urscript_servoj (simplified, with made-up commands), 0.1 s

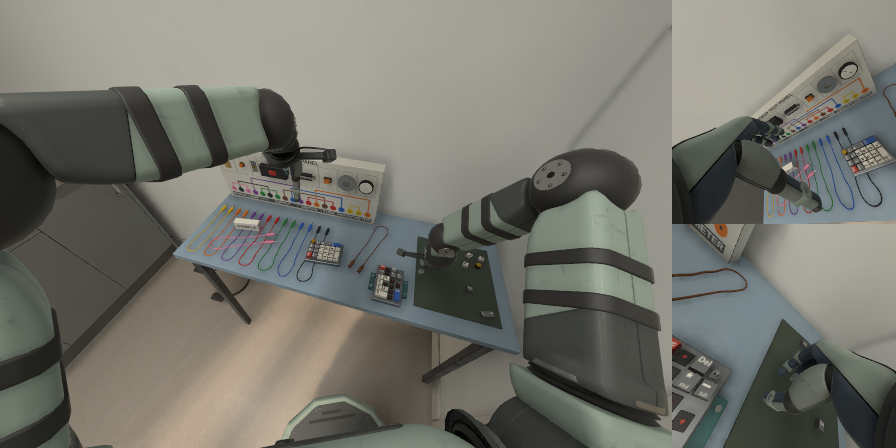R joints 125 24 8 112 31 20 19, 484 -336 62, -6 6 -100, 78 -62 -8, 15, tips 12 20 105, 12 59 105, 5 37 62, -8 34 55. L joints 147 -1 43 84 44 -24 -3, 571 25 360, 0 0 -100, -100 0 0, 81, tips 13 10 103, 18 -89 104, 3 -89 105, -11 -90 102. Torso joints 771. Base. Camera 134 -12 684, 67 -9 -73, -13 -99 0
right: servoj([2.1824, 0.4235, 0.1420, 1.9603, 0.5351, 0.3490, 0.3403])
right: rq_move(207)
right: set_thumb([0.012, 0.020, 0.105])
right: set_index([0.012, 0.059, 0.105])
right: set_middle([0.005, 0.037, 0.062])
right: set_ring([-0.008, 0.034, 0.055])
left: servoj([2.5697, -0.0198, 0.7502, 1.4745, 0.7704, -0.4216, -0.0508])
left: rq_move(0)
left: set_thumb([0.013, 0.010, 0.103])
left: set_index([0.018, -0.089, 0.104])
left: set_middle([0.003, -0.089, 0.105])
left: set_ring([-0.011, -0.090, 0.102])
set_torso([0.771])
set_base([0.000, 0.000, 0.0000])

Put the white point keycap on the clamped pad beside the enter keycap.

right: servoj([2.1501, 0.4604, 0.0998, 1.8286, 0.5591, 0.2895, 0.3827])
right: rq_move(208)
right: set_thumb([0.013, 0.019, 0.105])
right: set_index([0.012, 0.059, 0.106])
left: servoj([2.5698, -0.0193, 0.7502, 1.4758, 0.7703, -0.4208, -0.0505])
